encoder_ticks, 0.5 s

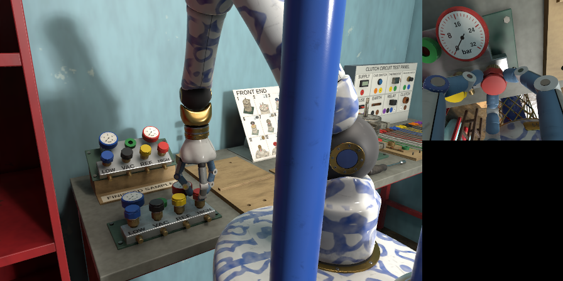R joints -63 25 -44 129 29 36 119, 376 139 58, 0 -1 -100, -53 -85 1, 29, tips 0 -22 145, 21 12 146, -18 10 145. Torso joints 514. Base. Camera -306 328 407, 91 -30 -29, -31 -95 -1
1332,2337,1545,3517,2382,2456,3400,29,0,-22,145,21,12,146,-18,10,145,514,0,0,2048

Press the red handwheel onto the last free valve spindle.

1330,2334,1541,3515,2378,2461,3404,37,0,-26,145,25,14,146,-21,12,145,514,0,0,2048
